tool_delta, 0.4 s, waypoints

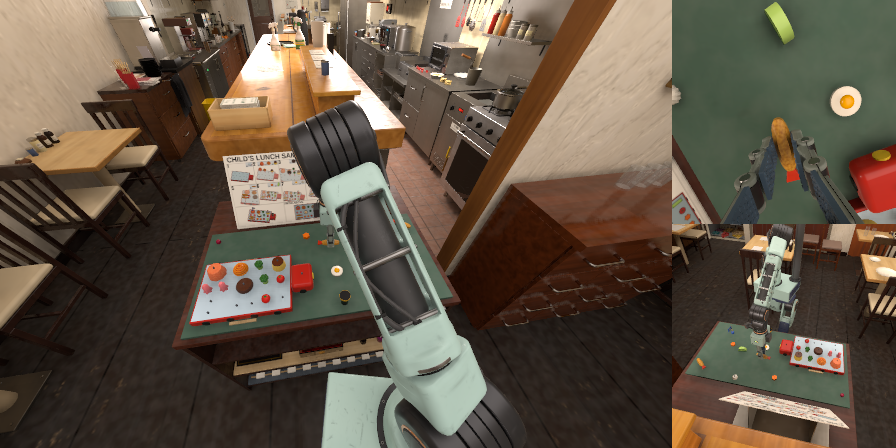R -20 626 536, 0 100 0, 3 0 -100, 20. Base. Camera 707, 0 71 70, 100 0 0

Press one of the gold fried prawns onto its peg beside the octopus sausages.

R443531471499500439481 B500500500
